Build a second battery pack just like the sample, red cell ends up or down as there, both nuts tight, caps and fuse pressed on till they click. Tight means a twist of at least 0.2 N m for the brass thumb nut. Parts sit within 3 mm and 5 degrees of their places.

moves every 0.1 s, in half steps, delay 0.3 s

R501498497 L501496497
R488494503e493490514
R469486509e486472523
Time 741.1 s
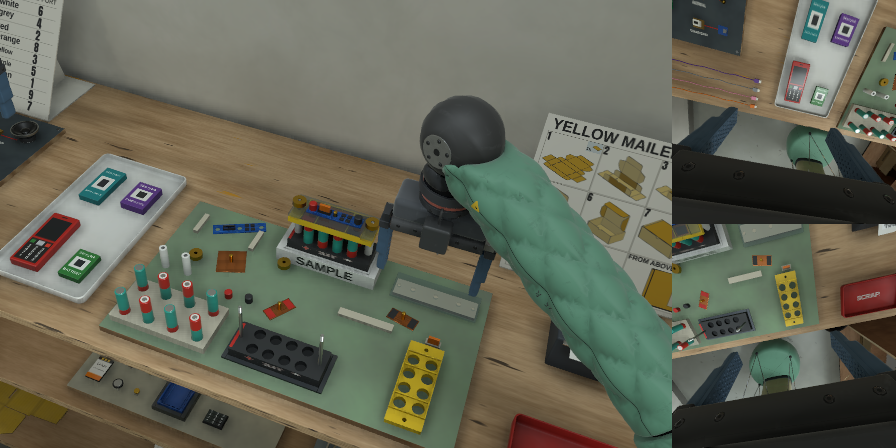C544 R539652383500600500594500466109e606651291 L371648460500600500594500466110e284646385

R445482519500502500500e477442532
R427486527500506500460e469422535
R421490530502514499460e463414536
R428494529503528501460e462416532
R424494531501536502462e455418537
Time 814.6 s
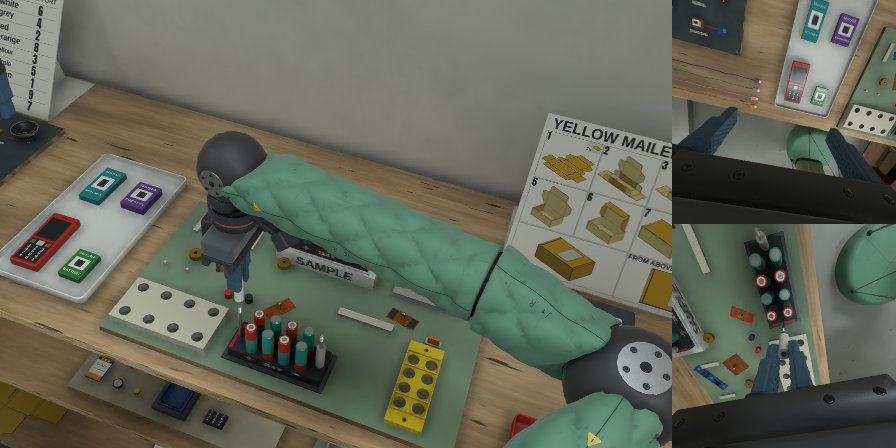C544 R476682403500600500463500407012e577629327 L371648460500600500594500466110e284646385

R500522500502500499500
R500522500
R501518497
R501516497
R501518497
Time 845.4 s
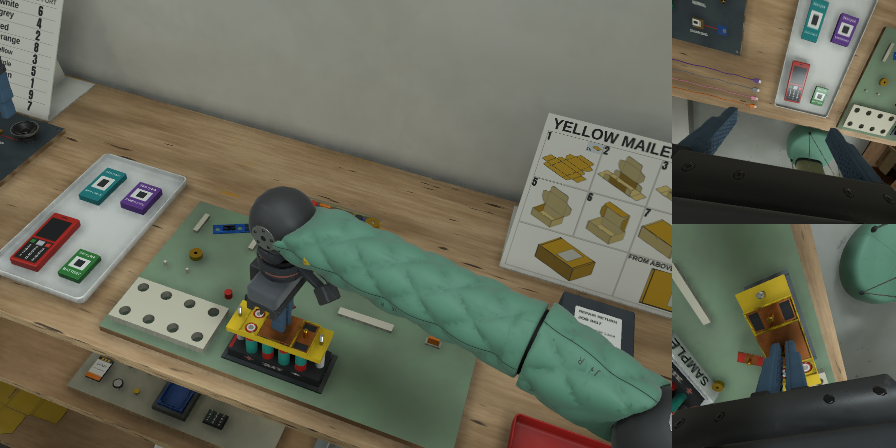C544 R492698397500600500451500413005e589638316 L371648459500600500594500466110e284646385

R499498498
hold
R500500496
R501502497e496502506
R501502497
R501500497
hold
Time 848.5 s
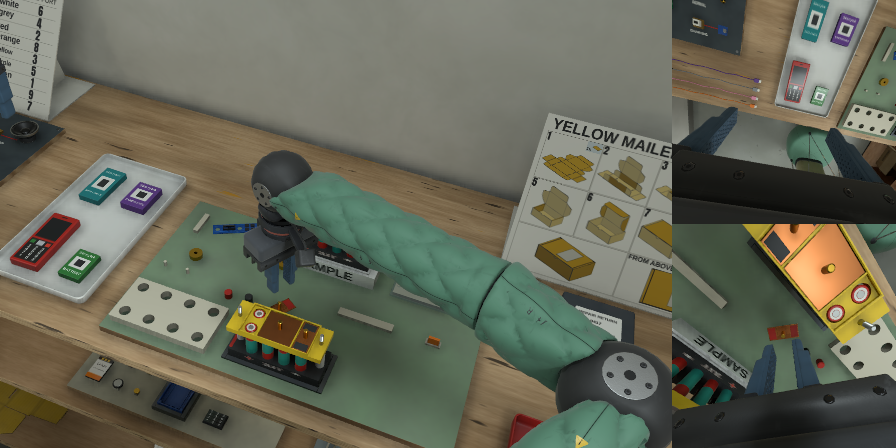C544 R491703421500600499422499438021e578639330 L371648460500600500594500466110e284646385

hold
hold
hold
R499510498
R499522498
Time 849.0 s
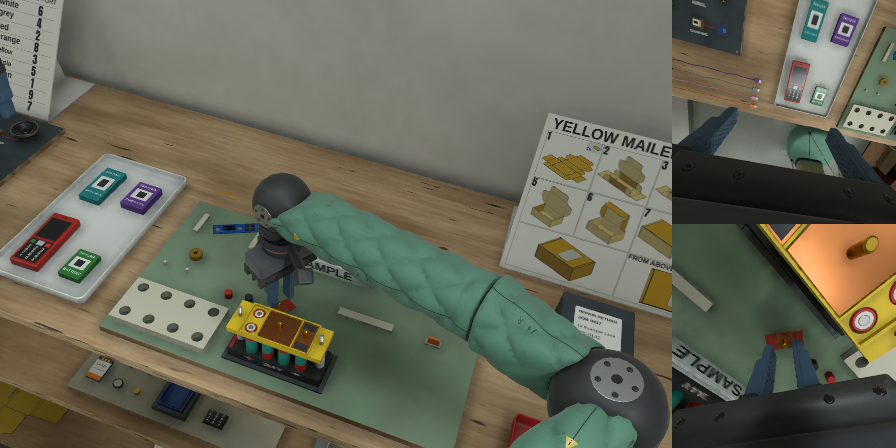C544 R491712422500600500422500438021e578643331 L371648459500600500594500466110e284646385

R499524498
R500518500
hold
R501500497
R500496496502500499478
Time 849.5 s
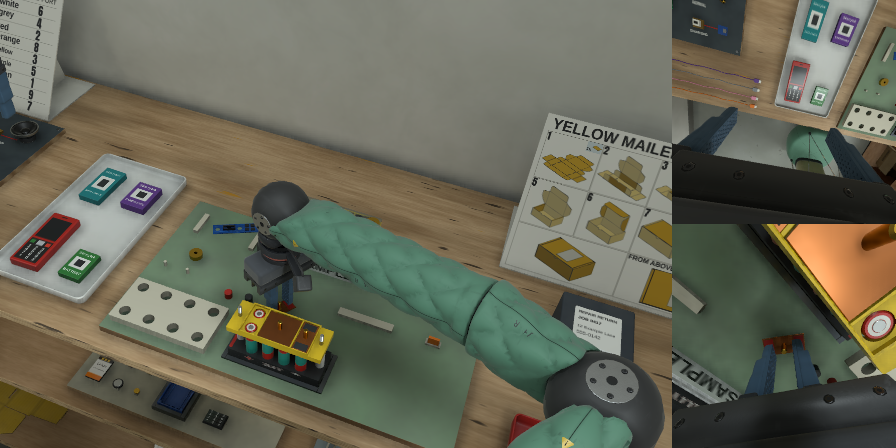C544 R490717422500600500422500438021e578645331 L371648460500600500594500466110e284646385

R501498497
R501498497500500500500
hold
hold
hold
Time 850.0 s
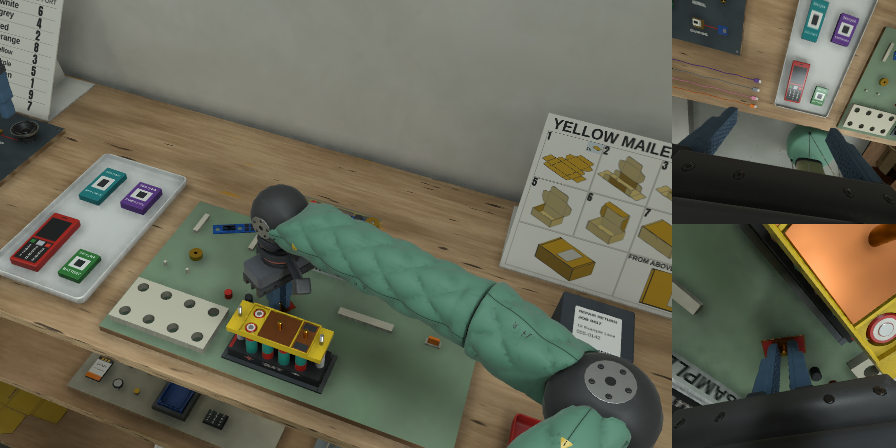C544 R490718422500600500422500438006e578646331 L371648459500600500594500466110e284646385

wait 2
R501476497e493490505
R500450496
R499422492
R496410486500498500500
R491402475500486500500
R485418461500470500500
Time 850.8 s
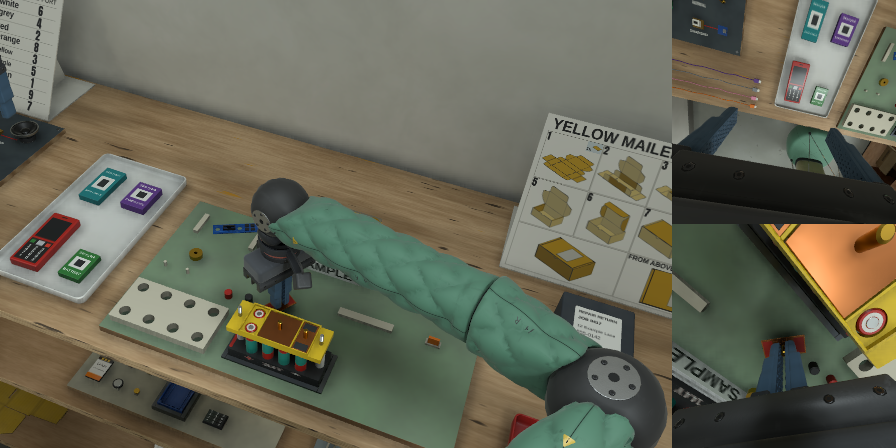C544 R490713422500600500422500438005e578643331 L371648460500600500594500466110e284646385

R477442442500448500500e504482489
R473472429500432500500e509498490
R474496431500436500500e508512494
R479514442498450501500e506520499
R486528463498470501500
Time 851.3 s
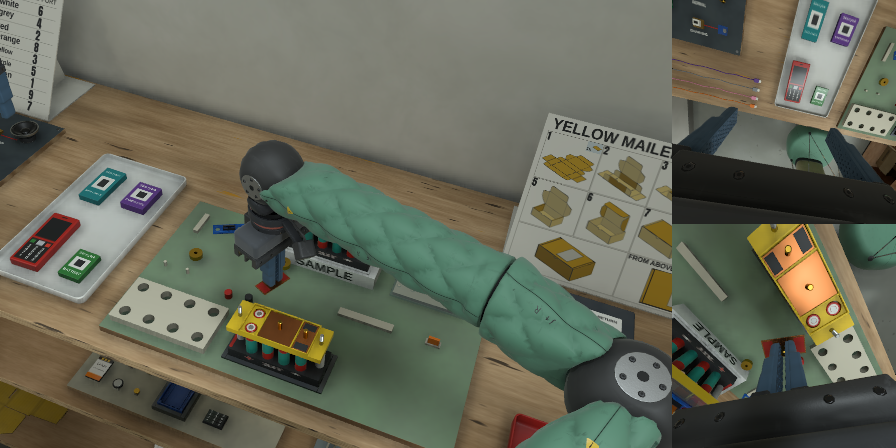C544 R487692413500600501437501422005e580634327 L371648459500600500594500466110e284646385

R494530481
R499518492
hold
R501498497
hold
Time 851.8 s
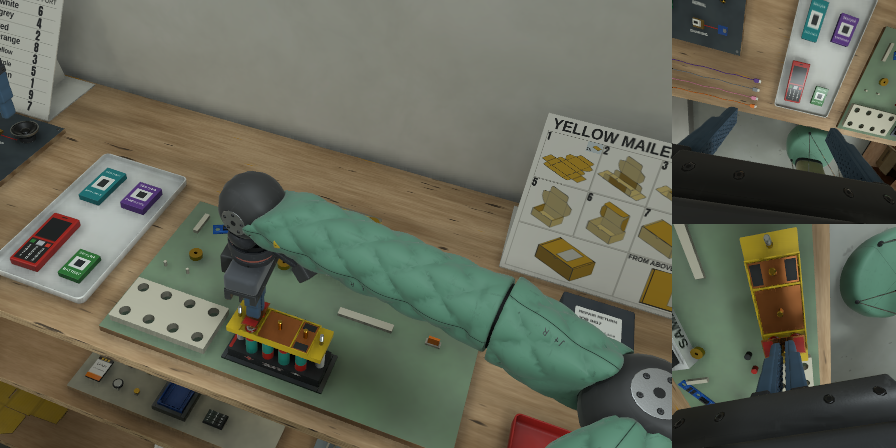C544 R482696401500600500471500404005e582636324 L371648460500600500594500466110e284646385

hold
hold
R501500497
R501504497
R501506497
R501506497
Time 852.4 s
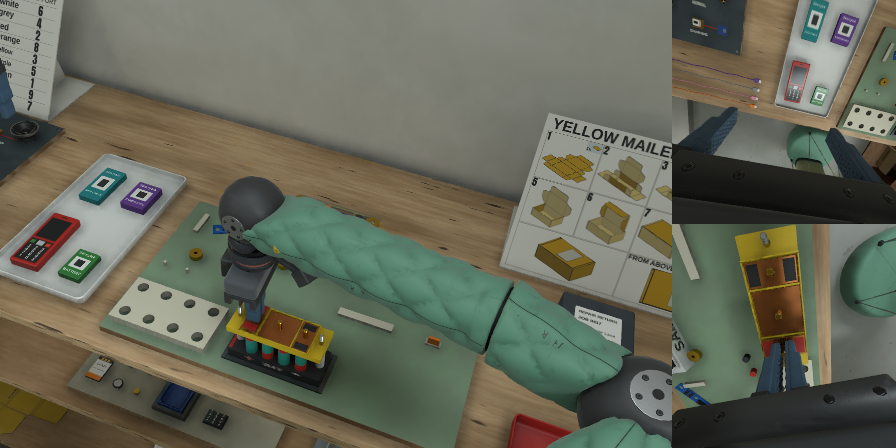C544 R482697401500600500471500404005e583637324 L371648459500600500594500466110e284646385

hold
hold
hold
R501498497500500500515
R501498497500500500511
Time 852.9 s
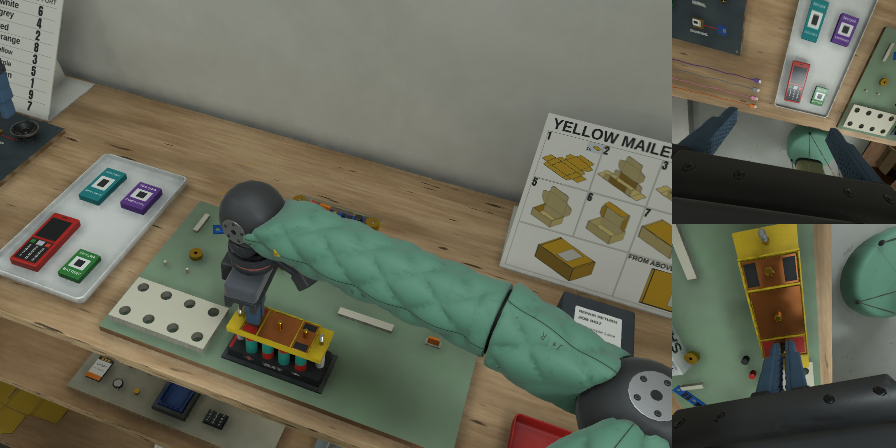C544 R482699401500600500471500404005e583638324 L371648459500600500594500466110e284646385

hold
hold
hold
hold
hold
hold
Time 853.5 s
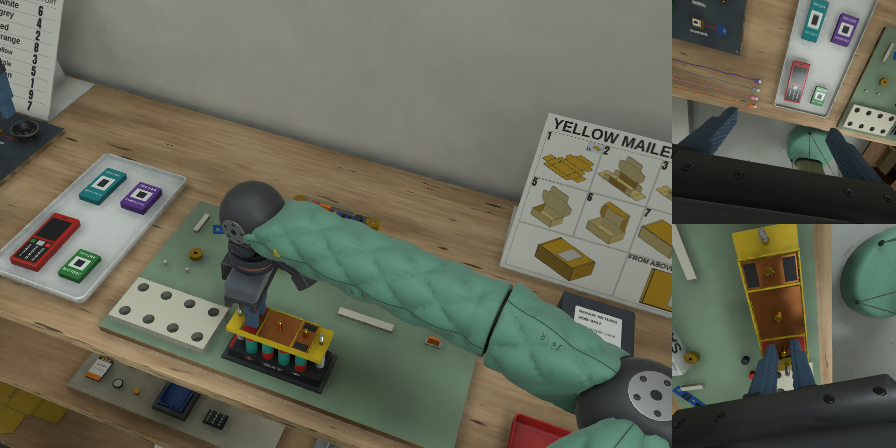C544 R482699401500600500471500404016e583638325 L371648459500600500594500466110e284646385

R504478498
R514460503
R545462513
R576476524500502500540
R597488532500504500540e525510472
R598496534500504500540e522510475
R600496535500504500528e519514479
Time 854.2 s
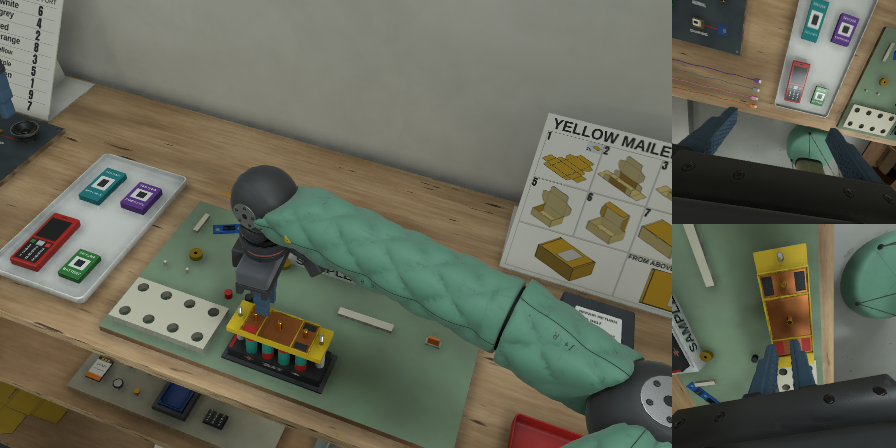C544 R488693403500600500470500404016e584636322 L371648459500600500594500466110e284646385

R599496533e519516479
R599498533502502499500
R602498534
R602502534500504500500
R598504534500504500500
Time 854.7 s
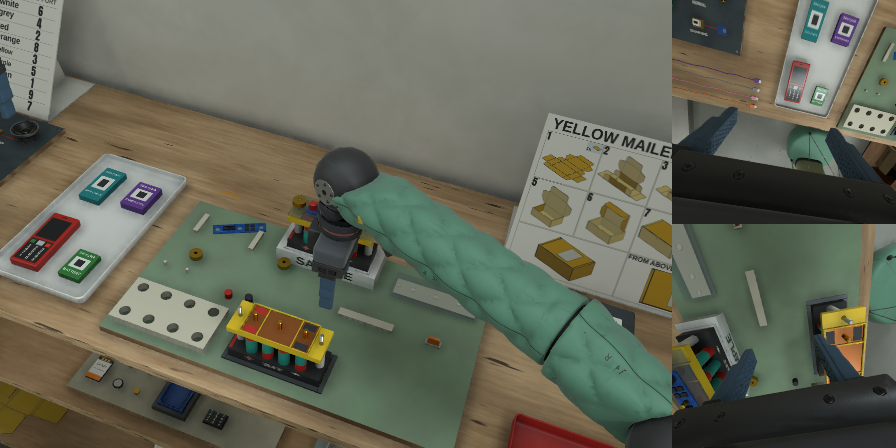C544 R515692413500600500468500405072e591638313 L371648460500600500594500466110e284646385

R598512534501504497500
R594520531501504497500e500514504
R592534530
R584546527502502499500
R565562520
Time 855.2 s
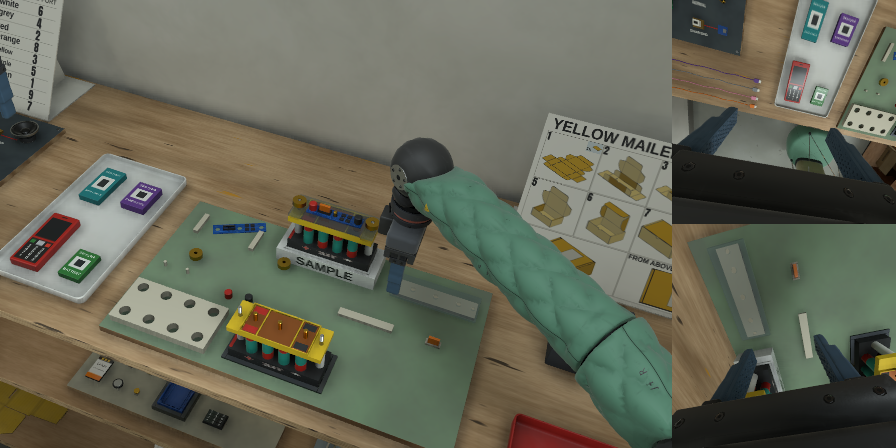C544 R542695423500600500465500406072e596642308 L371648460500600500594500466110e284646385

R545568513
R522560506
R507540501
R502520499
hold
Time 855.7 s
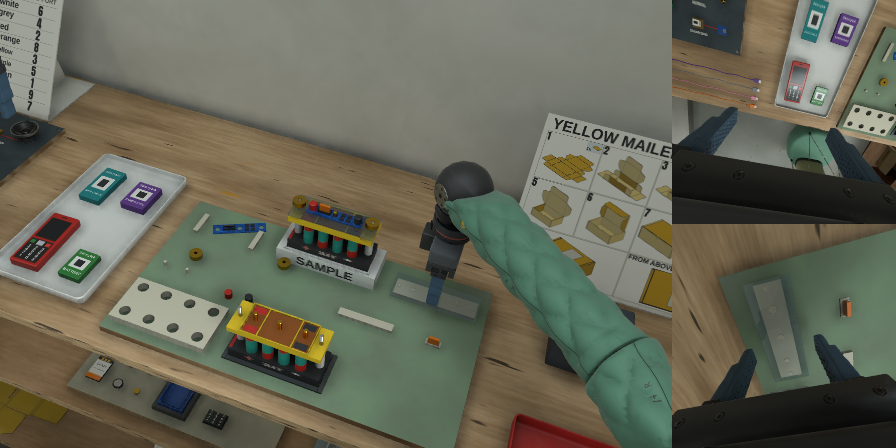C544 R559710429500600500463500407072e597649307 L371648460500600500594500466110e284646385

hold
R501498497
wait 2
R499508498
R498518501500500500460
R500516500498500501460
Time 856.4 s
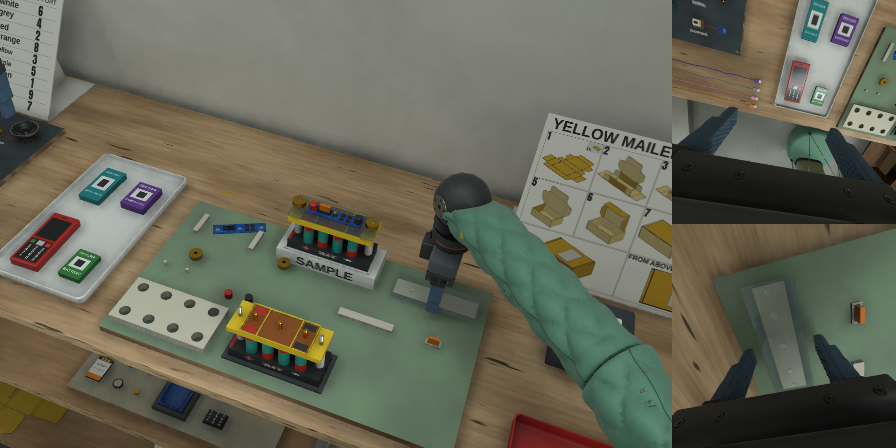C544 R559714429500600500463501407072e597652308 L371648460500600500594500466110e284646385

R501504497500500500460
R501500497501500502490
R501500497501500502490
R501500497500500500490
hold
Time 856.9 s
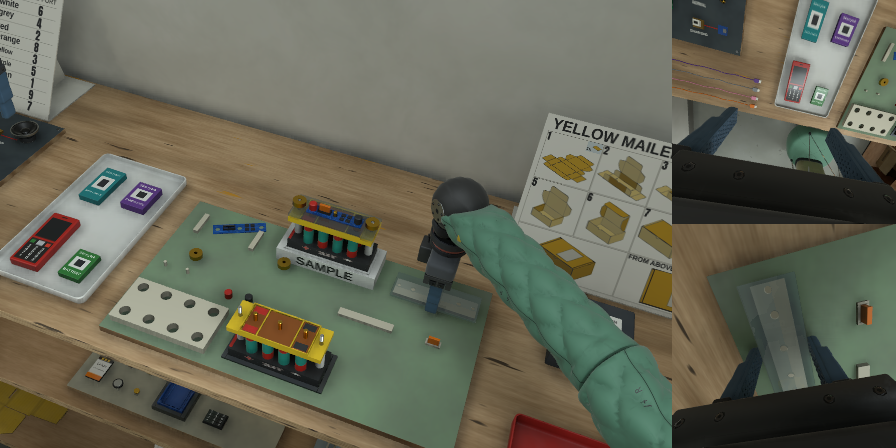C544 R559717430500600500463500407057e597653308 L371648460500600500594500466110e284646385

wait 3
R501476497e492492512
R498450496e491480510
R491422493e491472508
R482408488e489466509
R466402482
R449408474
